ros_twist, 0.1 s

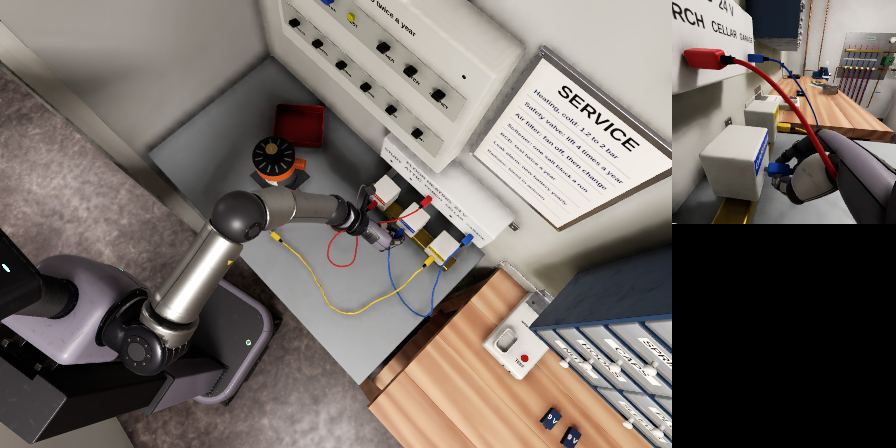R 555 -432 90, 62 -36 -70, -49 -87 0, 0, tips 7 33 102, 13 55 106, 5 37 57, -8 35 50. Base. Camera 232 -443 1154, 23 14 -96, 53 -85 1

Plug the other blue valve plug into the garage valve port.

twist: {linear: {x: 0.004, y: 0.001, z: -0.002}, angular: {x: 0.00, y: 0.00, z: 0.00}}
gripper: {position: 0.017}
thumb: {thumb_x: 0.045, thumb_y: -0.027, thumb_z: 0.000}
index: {index_x: -0.008, index_y: 0.013, index_z: 0.001}
middle: {middle_x: 0.000, middle_y: 0.000, middle_z: 0.000}
ring: {ring_x: 0.001, ring_y: -0.004, ring_z: 0.012}
cmd_vel: {linear: {x: 0.000, y: 0.000}, angular: {z: 0.00}}
